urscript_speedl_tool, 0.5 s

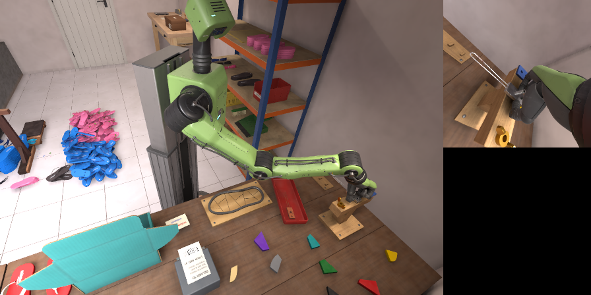R 540 670 481, 8 96 -28, 93 3 37, 9, tips 18 30 106, 18 63 108, 7 44 63, -10 43 55. Base. Camera 831, 3 66 75, 100 -4 0

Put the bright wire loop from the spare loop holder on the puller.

speedl(in_tool([0.000, 0.000, 0.000, 0.00, 0.00, 0.00]), a=5)
rq_move(221)
set_thumb([0.001, -0.016, 0.005])
set_index([-0.003, 0.022, 0.008])
set_middle([0.000, 0.000, 0.000])
set_ring([0.000, 0.000, 0.000])
set_base([0.000, 0.000, 0.000])
